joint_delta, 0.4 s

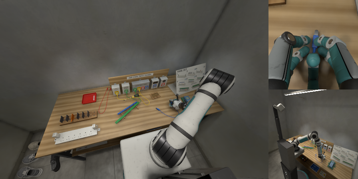R joints 58 52 115 106 38 -17, 460 -365 18, 68 2 -73, -58 -60 -55, 25, tips 0 -23 147, 16 -6 147, 11 15 147, 12 -17 94, -16 -5 147. Torso joints 784. Base. Head -14 49. Camera 17 165 878, 64 -16 -75, -24 -97 0

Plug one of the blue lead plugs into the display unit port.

R501497507503501495499t500500500i499502498m500500500r500500500l501500499 E500500
